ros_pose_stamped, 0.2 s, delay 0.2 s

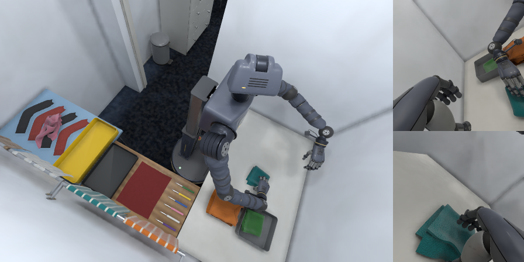R 493 -78 821, 0 30 -95, -2 95 30, 76, tips 15 1 124, 21 92 126, 4 92 125, -13 93 121, -28 94 107. L 622 117 1078, 8 -26 -96, -31 91 -28, 48, tips 15 -16 124, 21 -79 125, 4 -78 125, -13 -79 121, -28 -81 109. Base. Camera 48 -497 2085, -10 38 -92, 85 51 12
right_pose: {position: {x: 0.4928, y: -0.0783, z: 0.8214}, orientation: {x: -0.011, y: 0.989, z: 0.150, w: 0.001}}
right_gripper: {position: 0.0759}
right_thumb: {thumb_x: 0.0149, thumb_y: 0.0012, thumb_z: 0.1245}
right_index: {index_x: 0.0212, index_y: 0.0921, index_z: 0.1256}
right_middle: {middle_x: 0.0040, middle_y: 0.0921, middle_z: 0.1253}
right_ring: {ring_x: -0.0127, ring_y: 0.0927, ring_z: 0.1215}
right_little: {little_x: -0.0279, little_y: 0.0941, little_z: 0.1075}
left_pose: {position: {x: 0.6219, y: 0.1175, z: 1.0779}, orientation: {x: -0.161, y: 0.977, z: -0.137, w: 0.021}}
left_gripper: {position: 0.0479}
left_thumb: {thumb_x: 0.0150, thumb_y: -0.0155, thumb_z: 0.1243}
left_index: {index_x: 0.0210, index_y: -0.0785, index_z: 0.1252}
left_middle: {middle_x: 0.0038, middle_y: -0.0784, middle_z: 0.1249}
left_ring: {ring_x: -0.0126, ring_y: -0.0786, ring_z: 0.1215}
left_little: {little_x: -0.0275, little_y: -0.0809, little_z: 0.1094}
base: {forward: 0.0000, left: 0.0000, turn_left: 0.000}

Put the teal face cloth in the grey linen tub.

right_pose: {position: {x: 0.4910, y: -0.0829, z: 0.8195}, orientation: {x: -0.016, y: 0.990, z: 0.141, w: 0.001}}
right_gripper: {position: 0.0765}
right_thumb: {thumb_x: 0.0154, thumb_y: 0.0012, thumb_z: 0.1246}
right_index: {index_x: 0.0211, index_y: 0.0923, index_z: 0.1252}
right_middle: {middle_x: 0.0041, middle_y: 0.0916, middle_z: 0.1255}
right_ring: {ring_x: -0.0130, ring_y: 0.0921, ring_z: 0.1218}
right_little: {little_x: -0.0282, little_y: 0.0936, little_z: 0.1077}
left_pose: {position: {x: 0.6217, y: 0.1175, z: 1.0780}, orientation: {x: -0.161, y: 0.977, z: -0.137, w: 0.021}}
left_thumb: {thumb_x: 0.0151, thumb_y: -0.0156, thumb_z: 0.1243}
left_index: {index_x: 0.0213, index_y: -0.0791, index_z: 0.1254}
left_middle: {middle_x: 0.0045, middle_y: -0.0792, middle_z: 0.1256}
left_ring: {ring_x: -0.0126, ring_y: -0.0787, ring_z: 0.1214}
left_little: {little_x: -0.0274, little_y: -0.0809, little_z: 0.1094}
base: {forward: 0.0002, left: 0.0000, turn_left: 0.001}
